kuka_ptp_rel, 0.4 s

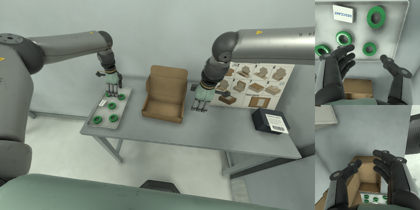R joints 115 31 -114 110 -72 8 -6, 531 -145 154, 14 -2 -99, -98 11 -14, 27, tips 0 -23 145, 23 22 146, 0 21 146, -23 21 147. L joints 101 33 -118 65 -74 17 -63, 646 324 78, -1 1 -100, 100 -10 -1, 62, tips 0 41 145, 23 -39 147, 0 -39 147, -23 -39 147. Torso joints 698. Base. Camera 133 11 618, 62 7 -78, 12 -99 0

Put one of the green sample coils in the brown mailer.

R: PTP_REL {A1 -0.09, A2 -0.22, A3 -0.04, A4 -0.35, A5 0.01, A6 0.08, A7 -0.14}
R: GRIP(27.3)
L: PTP_REL {A1 -1.51, A2 -1.01, A3 -0.21, A4 -1.80, A5 1.06, A6 0.01, A7 -0.36}
L: GRIP(61.9)
